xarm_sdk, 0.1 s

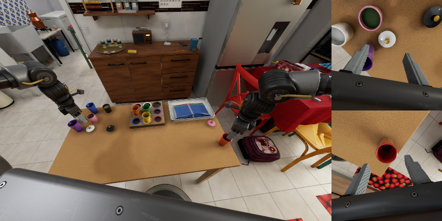R 457 -277 138, 0 0 -100, 87 -49 0, 66. L 434 558 116, 0 -1 -100, -50 -87 1, 66. Base. Camera 127 12 633, 64 10 -76, 15 -99 0
right.set_servo_cartesian([457.3, -277.0, 138.3, -179.8, 0.0, 60.6])
right.set_gripper_position(510)
left.set_servo_cartesian([434.5, 557.5, 116.2, 179.4, -0.1, -29.7])
left.set_gripper_position(509)
base.move(0.0, 0.0, 0.0)

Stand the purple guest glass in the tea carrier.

right.set_servo_cartesian([457.4, -277.2, 138.2, -179.8, 0.1, 60.6])
left.set_servo_cartesian([421.4, 603.1, 114.0, 179.7, 0.0, -29.6])
